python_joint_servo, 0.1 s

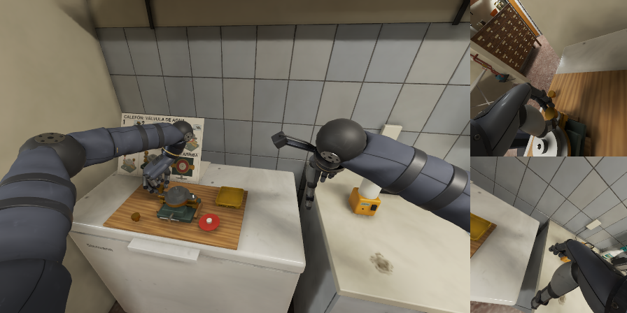R joints 92 17 -75 98 -123 97 -106, 561 5 222, 0 0 -100, 100 0 0, 96, tips 15 -12 123, 21 106 124, 4 106 125, -13 107 122, -28 104 102. L joints 105 54 -117 73 91 -114 160, 495 491 115, 0 0 -100, 83 -56 0, 19, tips 15 -29 124, 24 -63 125, 6 -63 125, -10 -42 56, -22 -42 51. Torso joints 669. Base. Camera 133 37 554, 78 34 -52, 40 -92 0
right.servo_j([1.599, 0.295, -1.306, 1.702, -2.150, 1.695, -1.851])
right.gripper.move(0.096)
right.move_thumb(0.015, -0.012, 0.123)
right.move_index(0.021, 0.106, 0.124)
right.move_middle(0.004, 0.106, 0.125)
right.move_ring(-0.013, 0.107, 0.122)
right.move_little(-0.028, 0.104, 0.102)
left.servo_j([1.837, 0.941, -2.044, 1.267, 1.585, -1.989, 2.788])
left.gripper.move(0.019)
left.move_thumb(0.015, -0.029, 0.124)
left.move_index(0.024, -0.063, 0.125)
left.move_middle(0.006, -0.063, 0.125)
left.move_ring(-0.010, -0.042, 0.056)
left.move_little(-0.022, -0.042, 0.051)
torso.move(0.669)
base.move(0.000, 0.000, 0.000)

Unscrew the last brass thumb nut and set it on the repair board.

left.servo_j([1.837, 0.942, -2.040, 1.269, 1.588, -1.991, 2.792])
left.gripper.move(0.004)
left.move_thumb(0.016, -0.045, 0.119)
left.move_index(0.023, -0.055, 0.122)
left.move_middle(0.005, -0.054, 0.121)
left.move_ring(-0.010, -0.043, 0.056)
left.move_little(-0.021, -0.041, 0.051)
